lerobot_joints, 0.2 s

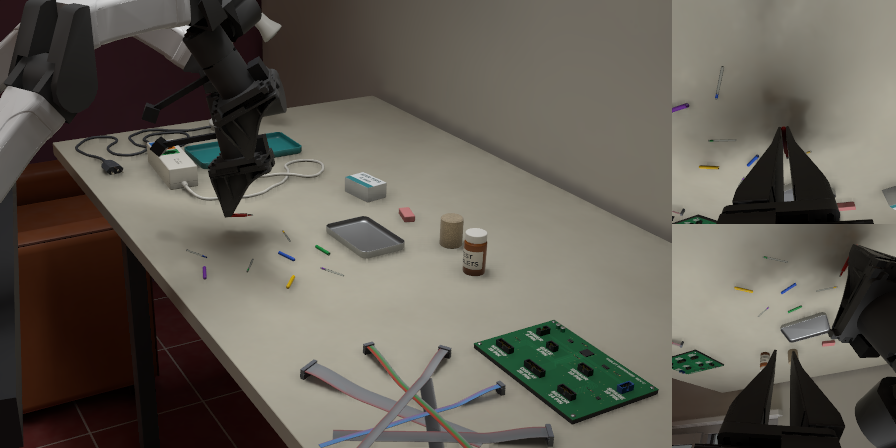R joints 37 51 38 67 110 49, 513 3 194, 52 -5 -85, 27 96 10, 16. L joints 21 50 71 46 85 -1, 500 118 50, 18 -16 -97, 40 92 -7, 5. Camera 225 -1355 680, 28 87 -40, 95 -30 1
{"right_j1.pos": 36.8, "right_j2.pos": 51.1, "right_j3.pos": 38.0, "right_j4.pos": 66.7, "right_j5.pos": 110.4, "right_j6.pos": 49.4, "right_grip.pos": 21, "left_j1.pos": 21.0, "left_j2.pos": 49.8, "left_j3.pos": 70.7, "left_j4.pos": 46.3, "left_j5.pos": 85.3, "left_j6.pos": -1.4, "left_grip.pos": 7}

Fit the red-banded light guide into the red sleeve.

{"right_j1.pos": 35.6, "right_j2.pos": 50.2, "right_j3.pos": 39.3, "right_j4.pos": 66.5, "right_j5.pos": 110.6, "right_j6.pos": 49.5, "right_grip.pos": 21, "left_j1.pos": 22.6, "left_j2.pos": 53.2, "left_j3.pos": 67.6, "left_j4.pos": 47.4, "left_j5.pos": 89.5, "left_j6.pos": -2.7, "left_grip.pos": 0}
